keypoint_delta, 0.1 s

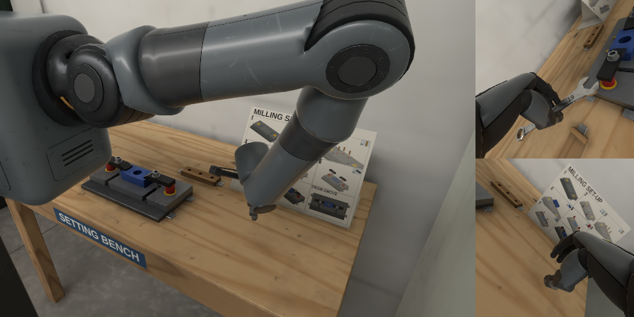R 62 498 631, 0 100 0, 36 0 93, 39, tips 17 19 123, 26 75 125, 6 74 125, -13 40 67. L -551 503 1074, 3 100 2, -85 3 -52, 14, tips 17 -30 123, 25 -61 125, 6 -61 124, -14 -43 56. Base. Camera 637, 1 49 87, 100 -2 0

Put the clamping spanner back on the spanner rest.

R500500500499500496502500504t500500500i500501500m500500500r500500499 L462503509514500505483501499t502485495i499508497m500506498r500500500 B500500500
